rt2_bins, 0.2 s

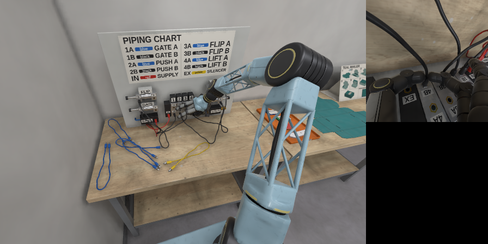R 822 -114 101, 36 39 -85, -6 92 39, 4, tips 0 -16 157, 30 101 173, 0 11 159, -30 105 171. Base. Head -16 40. Camera 21 179 749, 74 -21 -64, -28 -96 0

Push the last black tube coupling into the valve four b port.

0 125 128 128 128 128 128 219 128 117 131 128 135 123 128 143 132 128 133 124 128 128 128 128 128
